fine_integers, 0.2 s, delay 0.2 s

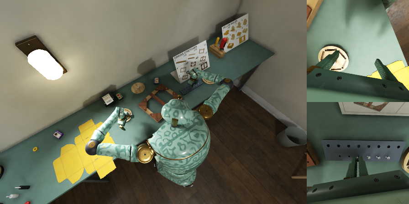R 457 -489 833, 0 -1 -100, 24 -97 1, 8. L 450 253 898, -1 -1 -100, -68 73 0, 108. Base. Camera -109 214 1999, 47 -21 -86, -54 -84 -9
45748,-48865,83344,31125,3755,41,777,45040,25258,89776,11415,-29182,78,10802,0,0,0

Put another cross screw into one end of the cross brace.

49471,-40723,84989,31122,3774,17,0,45042,25274,89766,11415,-29182,81,10802,-2,-4,-1
